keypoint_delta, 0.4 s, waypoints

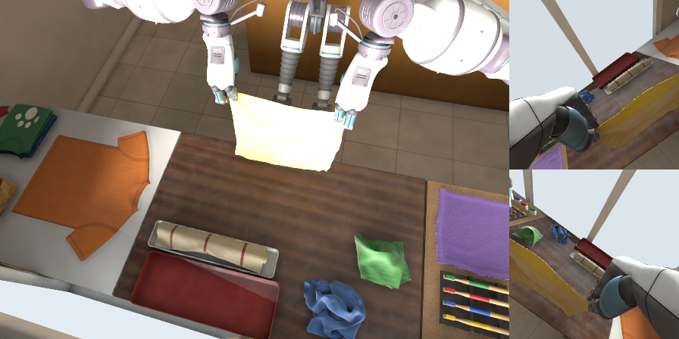R -107 681 573, 4 99 15, -19 16 -97, 0, tips 20 51 153, 30 64 155, 6 60 155. L 185 681 494, 5 99 14, 32 -15 94, 0, tips 21 -54 151, 29 -70 155, 6 -66 152. Base. Camera 1812, -6 89 45, 100 7 0

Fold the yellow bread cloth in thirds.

R504518510502493520502497520t505530487i499477490m501491495 L502518510506494520506497521t504478490i499520492m500504498
